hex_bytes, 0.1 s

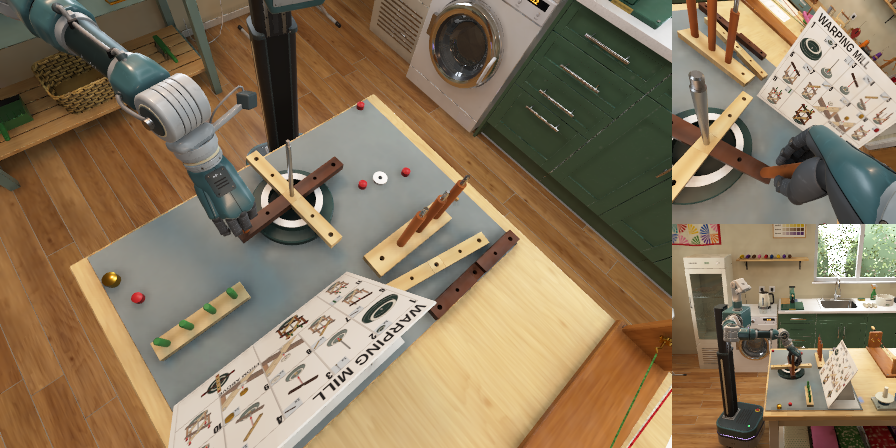R -135 566 284, -11 98 15, 62 18 -77, 14, tips 12 34 124, 21 61 125, 4 64 127, -12 73 122, -28 75 110. Base. Camera 726, 8 91 41, 100 -9 0

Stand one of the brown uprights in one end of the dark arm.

800800800800800800D707FF7D88027FF8178067FF8288028008148007FF815800800800800
